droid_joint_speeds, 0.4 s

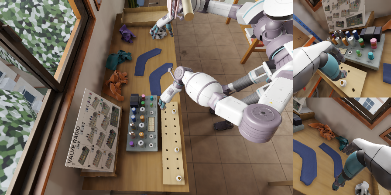R joints 88 58 -39 119 -123 92 -135, 708 -295 1053, 0 0 -100, 100 0 0, 119, tips 21 -14 152, 30 130 154, 6 130 155. L joints 135 46 -116 115 58 -87 118, 732 229 919, 2 0 -100, -71 -70 -1, 32, tips 21 -32 153, 34 -85 154, 9 -85 154. Torso joints 398. Base. Camera 817 735 1867, 4 -51 -86, -100 4 -7

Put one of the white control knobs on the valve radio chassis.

[0.01, 0.00, 0.00, 0.00, 0.00, 0.00, 0.00, 0.00, 0.000, 0.000, 0.000, 0.000, 0.000, 0.000, 0.000, 0.000, 0.000, -0.09, 0.16, -0.09, 0.28, -0.18, -0.05, 0.19, 0.71, 0.000, 0.000, 0.000, 0.000, 0.000, 0.000, 0.000, 0.000, 0.000, -0.004, 0.000, 0.000, 0.000]
